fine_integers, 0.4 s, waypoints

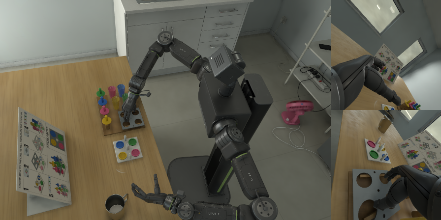R 489 -153 51, 0 0 -100, 57 82 0, 63, tips 13 1 104, 20 77 105, 5 77 105, -8 34 56, -18 33 50. L 450 334 230, 35 -94 0, -94 -35 0, 81, tips 13 10 103, 18 -89 104, 3 -90 105, -11 -90 102, -24 -88 86. Base. Camera 504 797 1260, -14 -62 -77, -99 13 8
48909,-15325,5136,-9333,-29997,-78,6346,1274,123,10414,1964,7725,10505,541,7733,10500,-836,3368,5590,-1787,3273,5031,44971,33390,23000,14625,-10184,14679,8060,1269,1035,10330,1770,-8908,10424,334,-8957,10524,-1052,-9006,10212,-2364,-8792,8571,0,0,0

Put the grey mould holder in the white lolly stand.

48817,-15439,2717,-9340,-30006,-99,5233,1274,822,10414,1964,7125,10505,540,7233,10500,-845,3366,5626,-1759,3274,5047,44960,33394,23006,14627,-10191,14678,8060,1266,1034,10331,1774,-8904,10425,333,-8955,10524,-1055,-9010,10210,-2366,-8789,8573,0,-12,-2
